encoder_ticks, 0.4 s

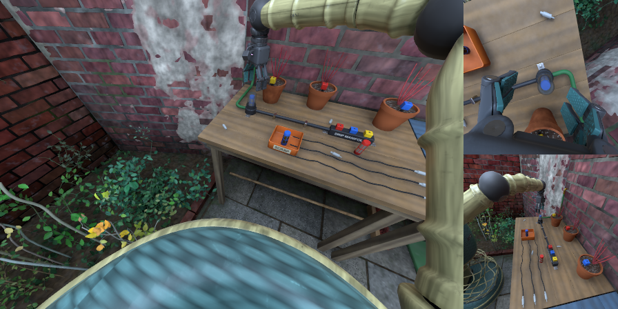R joints 123 -3 60 65 134 80 93, 804 218 162, 0 0 -100, 60 80 0, 90. Torso joints 454. Camera 122 32 479, 60 26 -76, 40 -92 0
3451,2012,2736,2792,3571,2960,3101,90,454

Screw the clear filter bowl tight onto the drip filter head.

3470,2048,2757,2856,3555,2956,3033,90,454
